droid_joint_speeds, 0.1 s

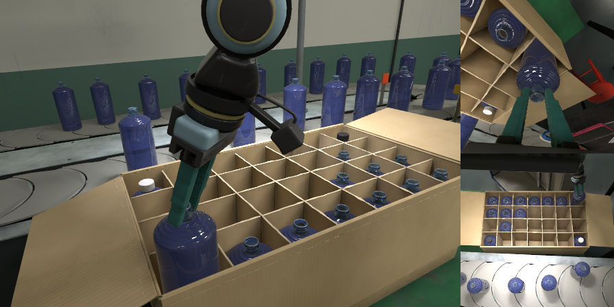R joints 15 22 13 127 -26 10 25, 654 -163 181, 38 -2 -93, 6 100 0, 25. Torso joints 769. Camera 471 110 390, 36 -85 -39, -93 -37 -5

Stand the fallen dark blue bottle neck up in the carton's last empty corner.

[-0.65, 0.46, -0.76, 0.07, -0.15, -0.62, 0.24, 0.75, 0.000]
